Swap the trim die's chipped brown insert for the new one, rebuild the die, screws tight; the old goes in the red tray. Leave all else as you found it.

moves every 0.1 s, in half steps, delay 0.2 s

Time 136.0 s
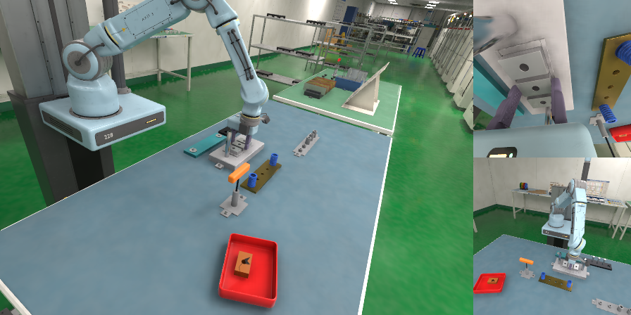C531 R524611454498600498585501447050e475496466

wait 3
R500500500500500500510
R500500500500500500508
hold
hold
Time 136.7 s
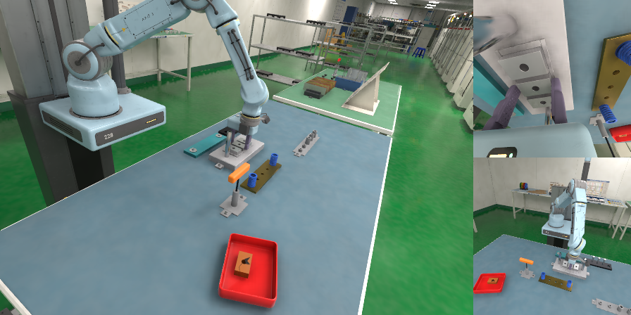C531 R524611454498600498585501447058e475496466

R502496500
R504484498
R509468489500500498508
R521452470
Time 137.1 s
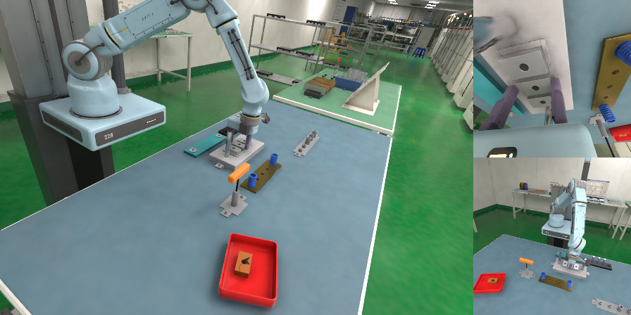C531 R524610454498600498585501447058e475496466

R535450450
R549468430
R555488417502498500500
R558502411
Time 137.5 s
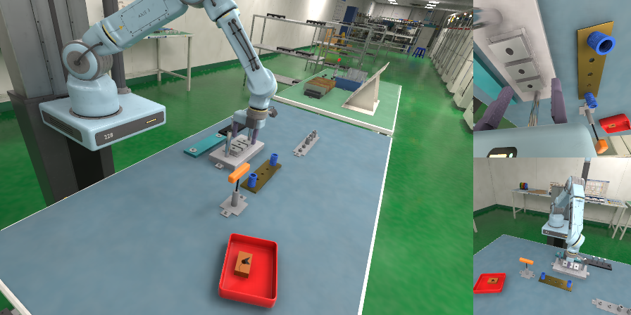C531 R529601446499600498585500447066e472493463

R555514417
R552530426502500498500
R540538441
R521536468
